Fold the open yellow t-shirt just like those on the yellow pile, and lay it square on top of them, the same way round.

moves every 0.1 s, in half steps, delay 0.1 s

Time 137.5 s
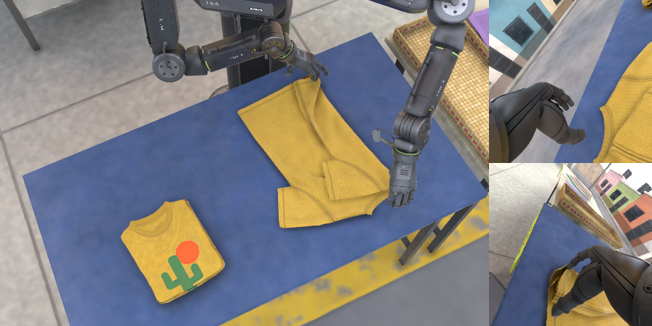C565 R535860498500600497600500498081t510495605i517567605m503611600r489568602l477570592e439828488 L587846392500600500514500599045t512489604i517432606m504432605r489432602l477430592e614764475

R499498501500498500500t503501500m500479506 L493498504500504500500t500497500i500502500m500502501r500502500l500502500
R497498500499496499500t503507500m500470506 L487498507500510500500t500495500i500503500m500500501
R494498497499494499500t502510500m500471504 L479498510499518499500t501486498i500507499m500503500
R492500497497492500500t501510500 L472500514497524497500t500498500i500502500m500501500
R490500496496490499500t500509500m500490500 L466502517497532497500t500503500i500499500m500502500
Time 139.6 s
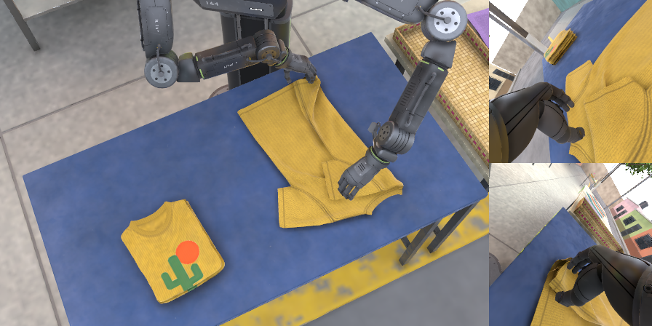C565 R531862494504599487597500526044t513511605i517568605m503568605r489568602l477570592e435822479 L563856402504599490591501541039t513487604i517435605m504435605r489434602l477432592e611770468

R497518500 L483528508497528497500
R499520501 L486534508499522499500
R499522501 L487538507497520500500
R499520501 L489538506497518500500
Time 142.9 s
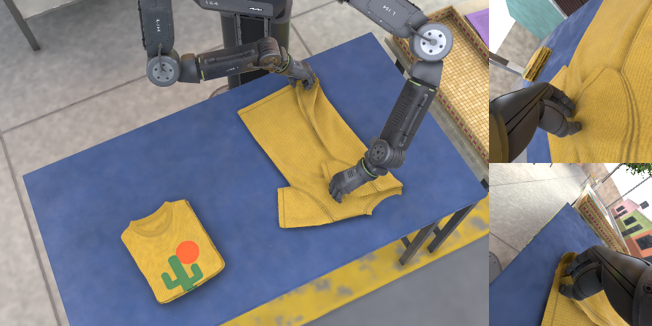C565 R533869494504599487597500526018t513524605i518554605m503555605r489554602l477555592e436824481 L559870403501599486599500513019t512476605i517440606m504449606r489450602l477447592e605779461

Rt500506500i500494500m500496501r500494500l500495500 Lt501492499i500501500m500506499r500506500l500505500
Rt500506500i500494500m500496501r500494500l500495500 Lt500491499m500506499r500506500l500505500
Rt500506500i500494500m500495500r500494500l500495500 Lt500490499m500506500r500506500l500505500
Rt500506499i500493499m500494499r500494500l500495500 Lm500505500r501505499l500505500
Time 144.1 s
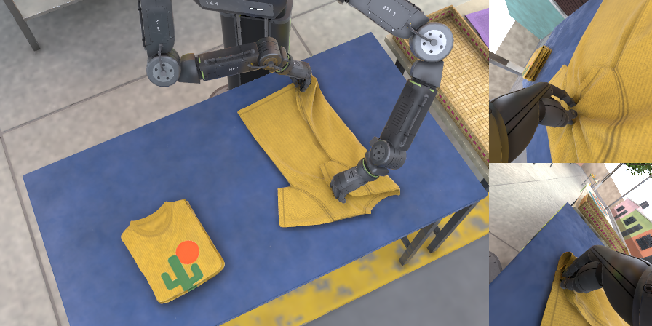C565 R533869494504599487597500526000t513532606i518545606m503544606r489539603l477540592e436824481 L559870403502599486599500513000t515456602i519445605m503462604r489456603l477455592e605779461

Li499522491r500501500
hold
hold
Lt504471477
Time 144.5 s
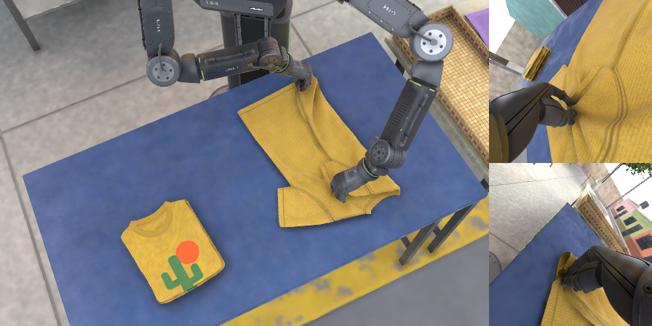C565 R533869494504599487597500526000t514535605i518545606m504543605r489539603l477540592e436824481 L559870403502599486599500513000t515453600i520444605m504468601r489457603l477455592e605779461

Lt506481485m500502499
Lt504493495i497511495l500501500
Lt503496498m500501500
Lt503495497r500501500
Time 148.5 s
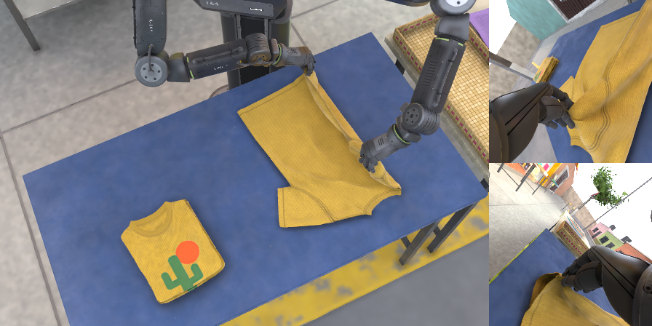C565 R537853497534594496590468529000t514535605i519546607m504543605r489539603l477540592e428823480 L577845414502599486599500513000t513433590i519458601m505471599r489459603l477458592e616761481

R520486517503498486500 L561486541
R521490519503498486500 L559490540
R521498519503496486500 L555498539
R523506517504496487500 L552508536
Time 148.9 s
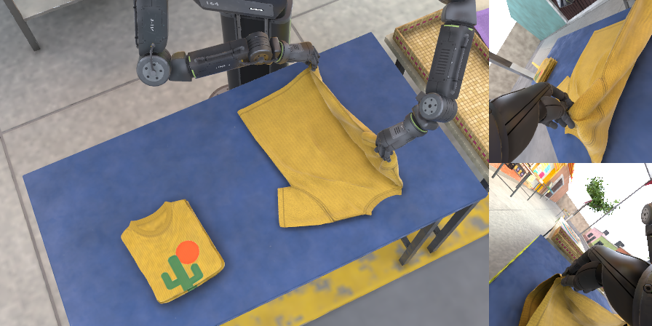C565 R541850500542591498587460529000t514535605i519546607m504543605r489539603l477540592e429824482 L587842421502599486599500513000t513433590i519458601m505471599r489459603l477458592e618757488

R524514519503494489500 L551518534e504500518
R525518517501494490500 L548526531
R523522517503496492500 L541530530
R518524516501496493500 L532530524
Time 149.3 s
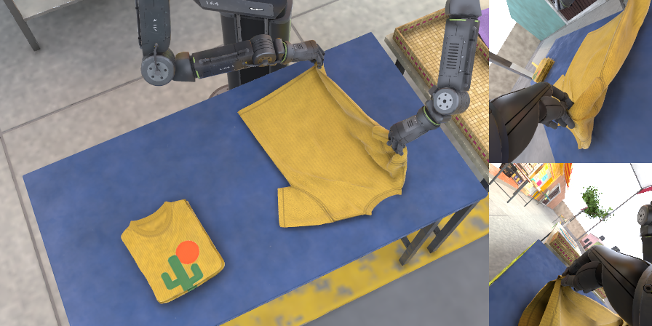C565 R545852503548588501583454531000t514535605i519546607m504543605r489539603l477540592e432824482 L596845426502599486599500513000t513433590i519458601m505471599r489459603l477458592e618756491

R514520511 L524524519
R508514509501498496500 L515518513
hold
hold
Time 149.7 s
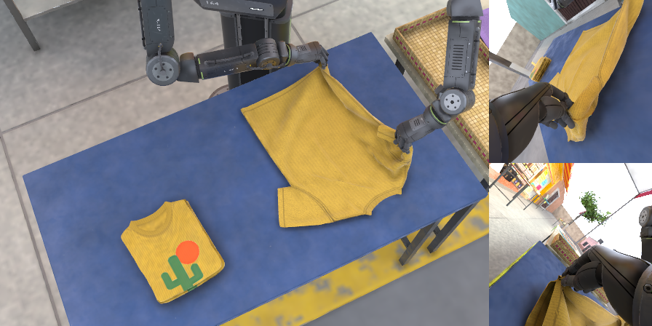C565 R549856504551586503581451532000t514535605i519546607m504543605r489539603l477540592e435825482 L601850430502599486599500513000t513433590i519458601m505471599r489459603l477458592e618757491

R500500503
hold
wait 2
R496498501499500501500 L494498500
R493496499 L489498497
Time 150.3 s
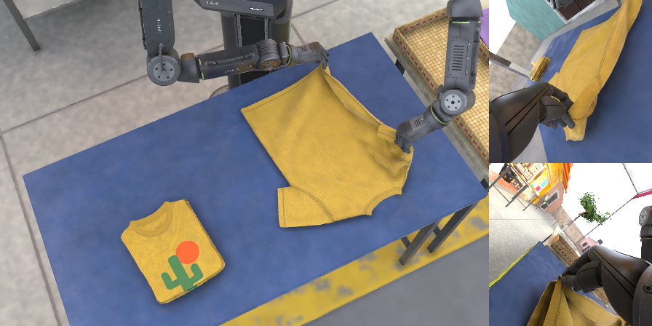C565 R549856505551586504581450532000t514535605i519546607m504543605r489539603l477540592e435825482 L602850430502599486599500513000t513433590i519458601m505471599r489459603l477458592e618757491

R487494496499502504500 L482498493
R484494493497504506500 L477498489
R479496490496504510500 L470498484
R475496489496506510500 L466500480
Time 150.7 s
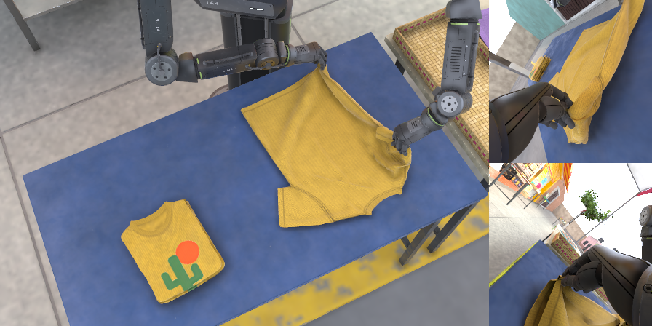C565 R547856503549587502582453531000t514535605i519546607m504543605r489539603l477540592e434825482 L599850428502599486599500513000t513433590i519458601m505471599r489459603l477458592e618758490

R473496487496506513500 L463500480
R473496487496506513500 L465502479
R473502484496504516500 L463506480
R473506484496504518500 L466512480
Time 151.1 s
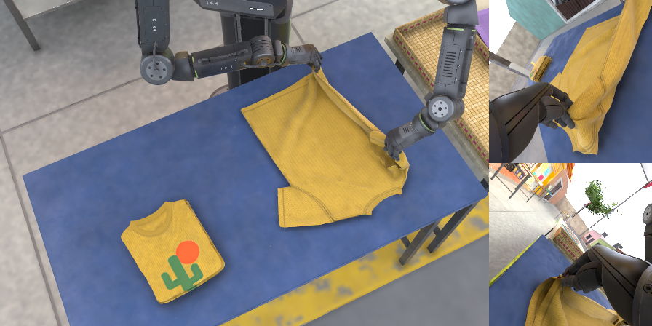C565 R542855501543590499587460530000t514535605i519546607m504543605r489539603l477540592e431825483 L593851424502599486599500513000t513433590i519459601m505471599r489459603l477458592e618759487

R473512484494504520500 L468520481
R475516486494502520500 L468526481
R475518486494502520500 L470530484
R476520487494502520500 L475530486
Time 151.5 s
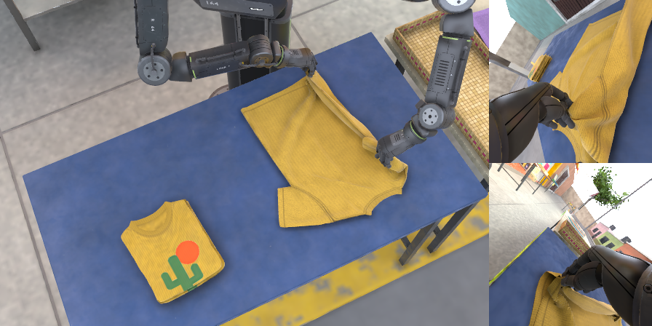C565 R538858498532595495591470529000t514535605i519546607m504543605r489539603l477540592e429824482 L588855421502599486599500513000t513433590i519459601m505471599r489459603l477458592e617762483

R479522490494504520500 L477530489
R483524491494504520500 L482528490
R486524494496502518500m500487493 L484526493
R490522496496502516500 L489522494
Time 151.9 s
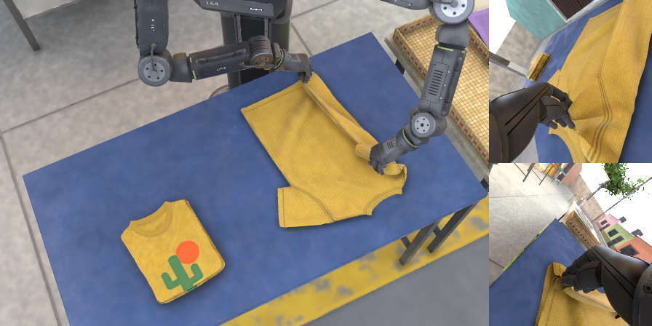C565 R534862496521597492594482528000t514536605i519546607m504543605r489539603l477540592e430824481 L584860419502599486599500513000t513433590i519459601m505471599r489459603l477458592e615765478

R492518497497502511500 L492518497
R493514499497502508500 L494514500
hold
hold
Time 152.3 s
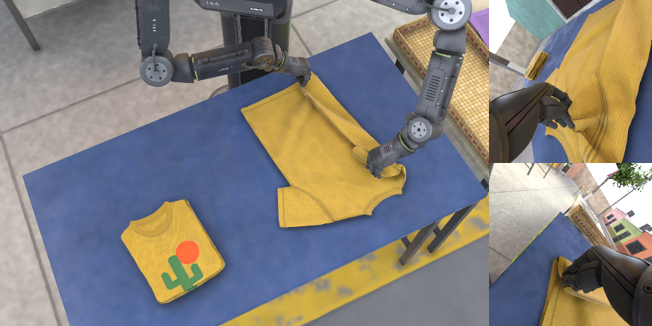C565 R533865495514599490596489527000t514537605i519546607m503542605r489539603l477540592e431824481 L583864418502599486599500513000t513433590i519459601m505471599r489459603l477458592e614767475

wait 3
R500500503 L494498500
R500502503 L490500496
R500504503499500501500 L486502491
R500504503499500504500 L482504487
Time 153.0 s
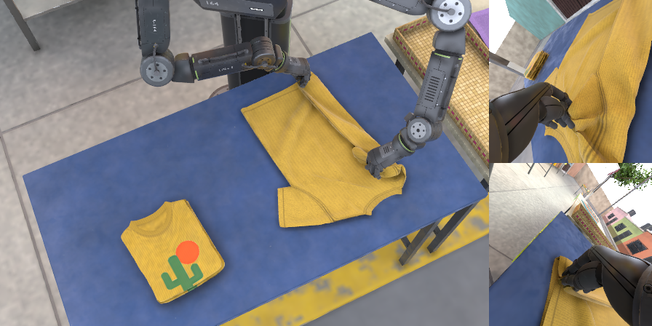C565 R533865495513599490596490527000t514537605i519546607m503542605r489539603l477540592e431824481 L583864417502599486599500513000t513433590i519459601m505471599r489459603l477458592e614768475

R500504503499500504500 L475504483
R500506503499500504500 L470504481
R500506503499500504500 L470504481
R500506503499500504500 L473504484
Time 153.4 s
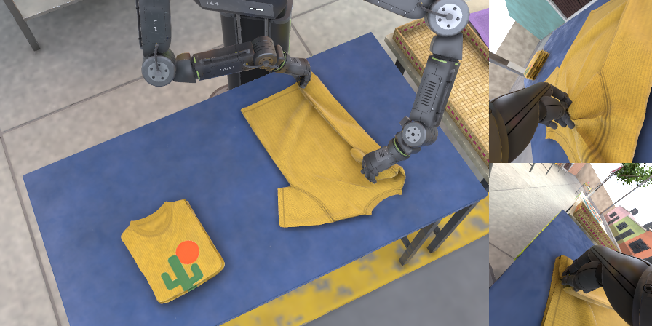C565 R533866495511599489596492527000t514537605i519546607m503542605r489539603l477540592e432824481 L579865414502599486599500513000t513433590i519459601m505471599r489459603l477458592e613769472

L480504489
R499504501 L486502491
R499502501499502501500 L490500496
hold
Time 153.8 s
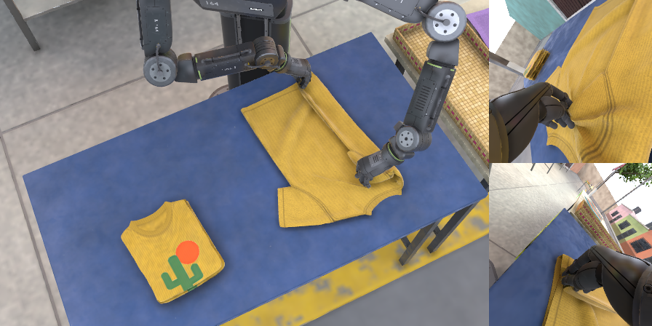C565 R533867495509599489596494527000t514537605i519546607m503542605r489539603l477540592e433824481 L575866412502599486599500513000t513433590i519459601m505471599r489459603l477458592e611771470

hold
hold
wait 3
Lt501513507i499487505m499491502r501491500l500492500
Lt500522511i499484505r502491500l497486502
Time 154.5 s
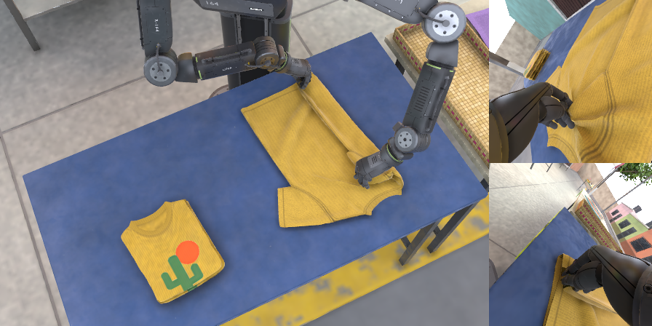C565 R533867495509599488596495526000t514537605i519546607m503542605r489539603l477540592e434824482 L575866411502599486599500513000t513433590i519458601m504471599r489459603l477458592e611771469

Lt499528514i498482505m500491502r502487502l497484502
Lt498532514i498481503m500491501r501481504l500483501
Lt497534514i499481503m500490502r500481503l501483499
Lt497534513i499481502m500489503r499481501l502483497
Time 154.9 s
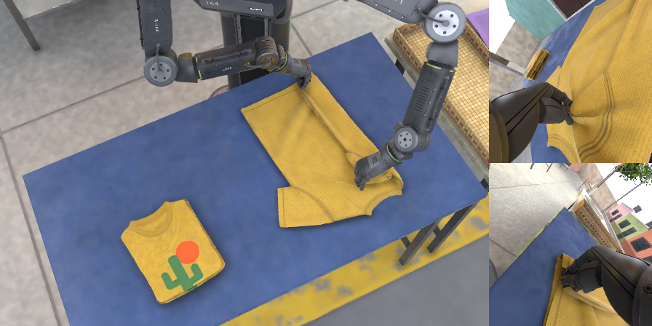C565 R533867495509599488596495526000t514537605i519546607m503542605r489539603l477540592e434824482 L575866412502599486599500513000t512440592i518449605m504465598r491440606l475438594e611771469

Lt497535514i499481502m500487505r499483499l503483495
Lt496536513i499481501r499483498l501485494
Lt493533504i500481498m500487505r499484497l500488494
Lt494529499i501481496m500487503r500489497
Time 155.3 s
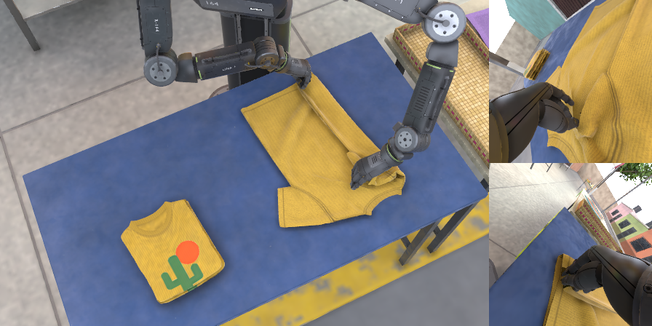C565 R533867495509599488596495526000t514537605i519546607m503542605r489539603l477540592e434824482 L575866412502599486599500513021t510473606i518427607m504453602r490418605l477417588e611771469

Li501481495m499487503r500494498
Li501484494m499487501
Lm499487501
hold
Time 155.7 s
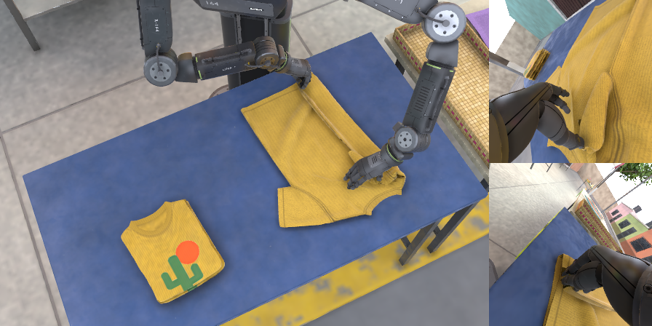C565 R533867495509599488596495526000t514537605i519546607m503542605r489539603l477540592e434824481 L575866412502599486599500513064t505497604i519404601m503438605r490410602l477415587e611771469

hold
hold
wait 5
Rt505541471i496472485m501489493 L493496499
Rt502527485i498484493m500498497r499507501l498506501 L487496496
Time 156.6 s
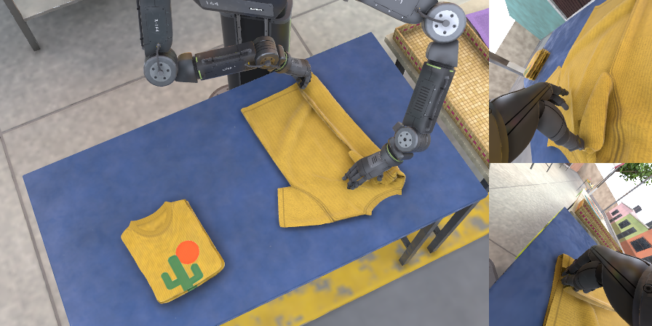C565 R533867495509599488596495526000t514537605i519546607m503542605r489539603l477540592e434824481 L575866412502599486599500513069t505498604i519403601m503430606r490410602l477414587e611771469

R497498503t499498498i499505500m500512500r498519501l497518502 L483494494
Rt498477500i498514499m500522501r500522500l499524500 L482492493
Rt498471500i495520498m501520500r501517499l501518499 L483490494
R499496504t499473500i497518498m501516500 L483488494
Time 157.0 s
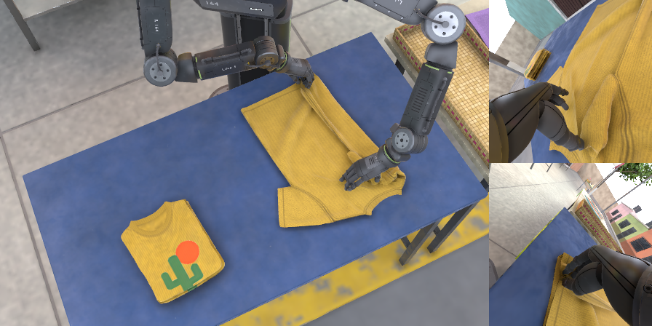C565 R533867495509599488596495526014t513529604i519554606m503557605r488557603l475559593e433824482 L572865410502599486599500513070t505498604i519403601m503430606r490410602l477414587e611771469

Rt500489500i499509499m500506500r501506499l502506499 L484486496
R500494503t500498500i500502500 L486484494
R499490501m500499500 L486482494
R497486503t500502500i500499500m500499500l500501500 L489480494
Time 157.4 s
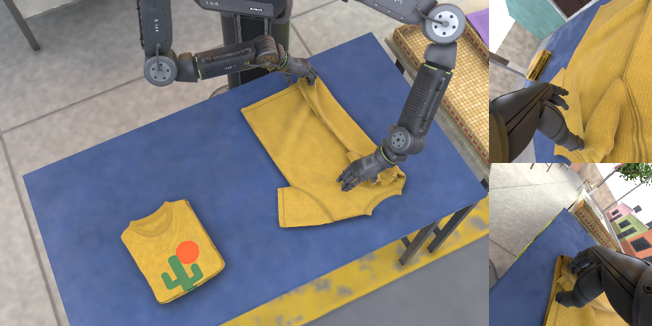C565 R533867495509599488596495526042t512512604i518567605m503566605r489565602l477567592e433824482 L570863409502599486599500513070t505498604i519403601m503430606r490410602l477413586e611771468

R497482503i500499500 L489480494
R497480503 L490480496
R497484503 L493484499
hold
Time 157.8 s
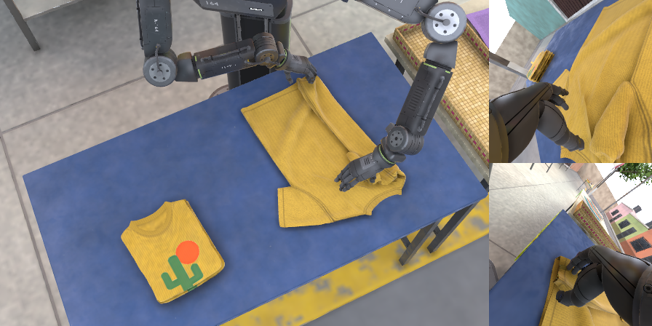C565 R533864495509599488596495526040t512513604i518566605m503565605r489565602l477568592e433824481 L568860408502599486599500513070t505498604i519403601m503430606r490410602l477413586e611770468

hold
L499498501
hold
R499500501
R497498500t500496500i500504500m500504500r500505500l500504500 L499496501t508497501i499513505m500498500r500506500l500505502
R493492499499500501500 L499492501i499519505r500511500l500509504
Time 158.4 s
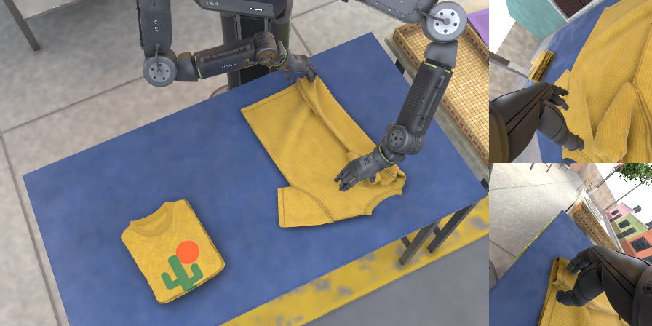C565 R532863495509599488596495526040t512513604i518566605m503565605r489566602l477568592e433824481 L568860408502599486599500513070t505498604i519403601m503430606r490410602l477413586e611770468

R487484496500500503500m500504500 L497488500t506497500i499517503r500511500l500510505
R482478490499500504500 L496484499503500500500t502498500i499511500r500511500l500505502
R475474486499500504500 L494478497t501501500i500503500r500505500l500503501
R468470481499500504500 L494472494t501490500i500502501m500502500r500505500
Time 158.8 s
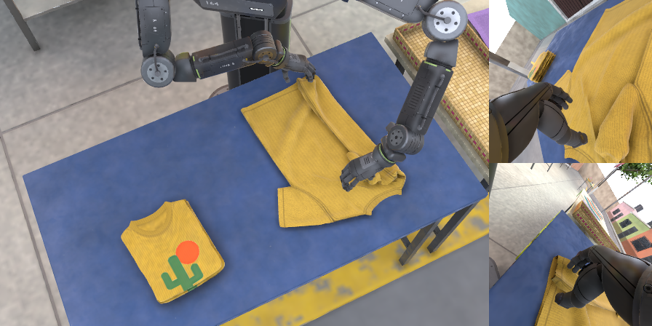C565 R530861494507599488596496526048t512509604i518569605m503570605r489570602l477572592e432823479 L568858407502599487599500513057t512495605i518424605m503429606r490424603l477424591e611769468

R463472480500500506500 L493470493503500500500t500498500i500502500m500499500r500501500
R458480477499500504500 L493468493r500502500
R458488477499500504500 L492468491503500500500
R454494476 L492468489503500500500i500502500
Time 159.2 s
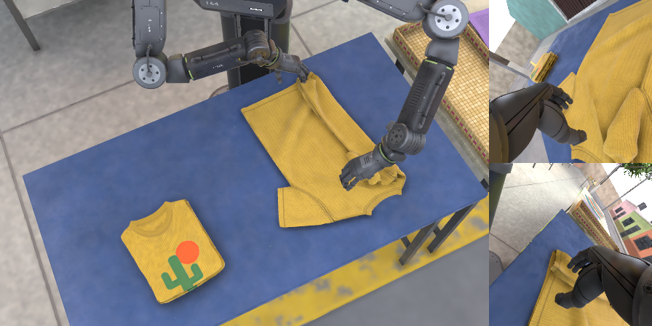C565 R524856490505599487596499526048t512509604i518569605m503570605r489570602l477572592e428820476 L567853406502599488599500513053t513492605i518426606m503428606r490427602l477426592e611768468

R454496476 L490470487504500501500i500502500
R452498474500498500500 L489470486
R451498473 L489470486503500500500
R451498473 L489470486503500500500
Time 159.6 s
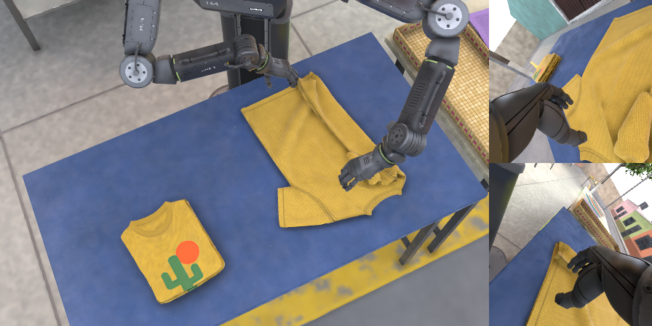C565 R516856485504599487596500527048t512509604i518569605m503570605r489570602l477572592e420817475 L566848403501600491599500513053t513493605i518428606m503428606r490427602l477426592e611768468

R448498473500498500500 L489470483506502500500e492492480
R448498473 L487470482506502500500
R446498471 L486472480506502500500
R445498470499498501500 L485472479507502501500
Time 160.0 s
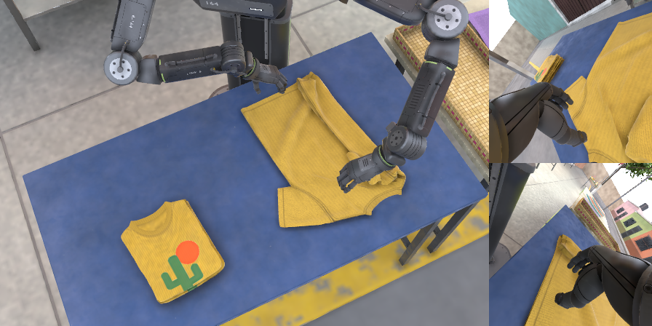C565 R508856481504599487596499528048t512509604i518569605m503570605r489570602l477572592e411812474 L564843400501600494599500512053t513493605i518428606m503428606r490427602l477426592e610766465

R444500471 L485472476507502501500
R442500470 L482472473507504501500
R444500471500498500500 L482474473
R449500474 L483478477503502500500
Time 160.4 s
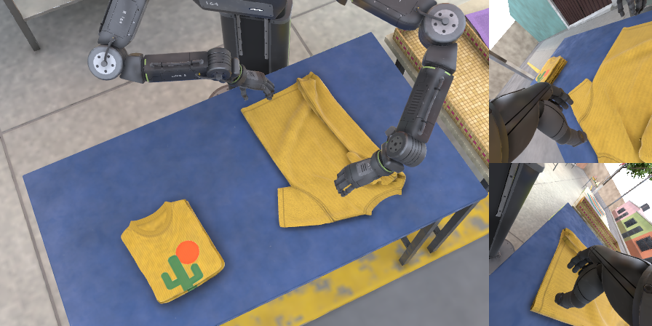C565 R498856475504599487596500529048t512509604i518569605m503570605r489570602l477572592e402807474 L561839396500600498600500510053t513493605i518428606m503428606r490427602l477426592e608766461

R458500480 L487480482503502500500
R468498484 L489484486503502500500
R477498491 L492490491
hold
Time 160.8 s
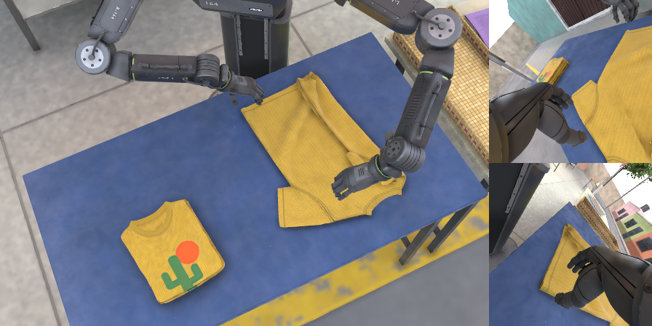C565 R491856471504599487596500529048t512509604i518569605m503570605r489570602l477572592e395802475 L559836392500600500600500509053t513493605i518428606m503428606r490427602l477426592e605766457

R494500500
L499498501
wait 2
Lt504498500i500497500
Lt526484499i501484497m500491501r499497500l500499500
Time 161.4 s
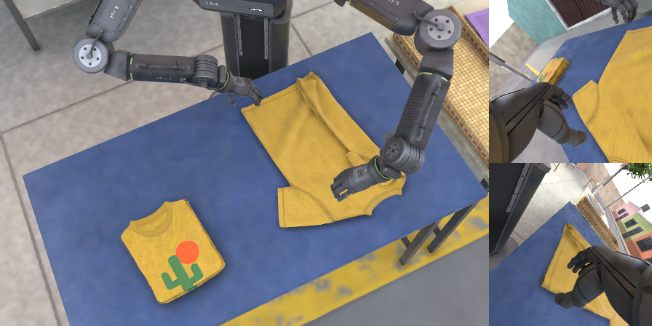C565 R490856471504599487596500529048t512509604i518569605m503570605r489570602l477572592e394801476 L559836392500600500600500509053t513493605i518428606m503428606r490427602l477426592e605766457

Lt544464488i502473492m500472498r499486500l498495498
Lt542445473i504461481m501455488r497470494l495486494
Lt516438462i504468480m501459484r496459483l491477485
Lt491450466m501475485r497466480l492476482
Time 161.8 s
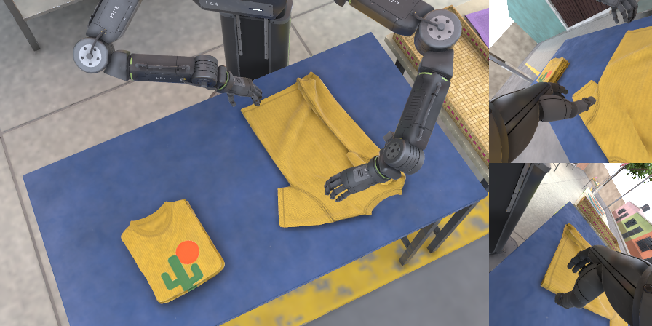C565 R490856471504599487596500529048t512509604i518569605m503570605r489570602l477572592e394801476 L559836392500600500600500509047t562452589i520393594m503392601r488405600l474418589e605766457

Lt484472481i501491491m500489491l495486488
Lt492491494i499499500m500497497r500494494
Lt497504504i495518515m499516511r500506505l499499498
Lt495517510i492546526m499557514r501538518l501516509
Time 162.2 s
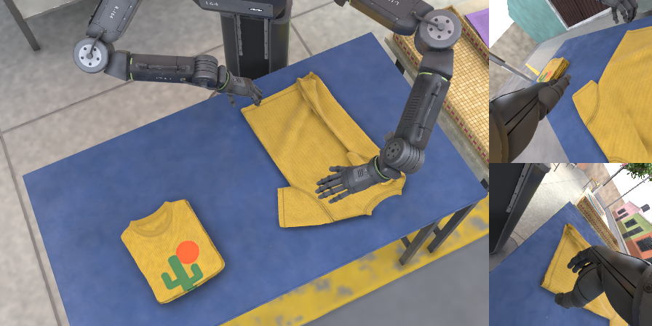C565 R490856471504599487596500529048t512509604i518569605m503570605r489570602l477572592e394801476 L559836392500600500600500509024t550415563i521381583m504376590r486379583l468401577e605766457

Lt486529510i493569520m501582487r504575504l508550507
Lt476537502i497557508m502567465r506575471l512564483
Lt477532496i500534499m502532463r505548458l510547464
Lt483522496l507518467
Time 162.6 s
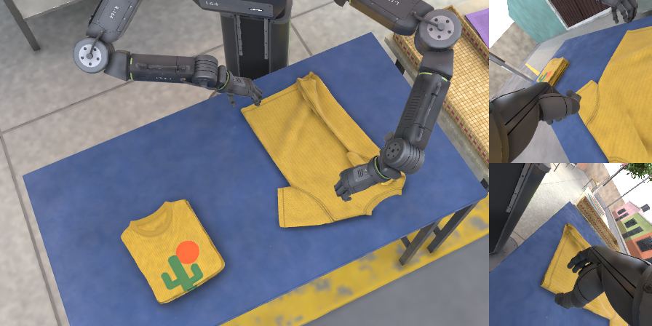C565 R490856471504599487596500529048t512509604i518569605m503570605r489570602l477572592e394801476 L559836392500600500600500509000t532446573i514449607m505460576r491461578l476461576e605766457

Lt491509496i500504499m500502494
Lt495504498m501501496r500501495l501500495
L500500506501498499500t498502498i500503499r500500496
L503506511501496496500t498502499i501504499
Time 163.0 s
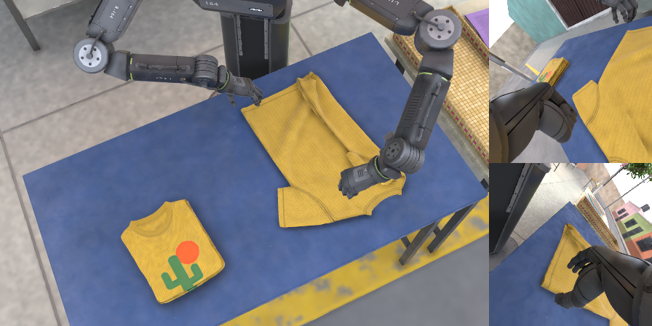C565 R490856471504599487596500529048t512509604i518569605m503570605r489570602l477572592e394801476 L559836392500600500600500509000t519461568i514456606m505464564r492467558l481468551e605766457

L507516518501494493500t499501499m500500499
L511526526503490492500
L514534534503486489500
L518542538503482486500
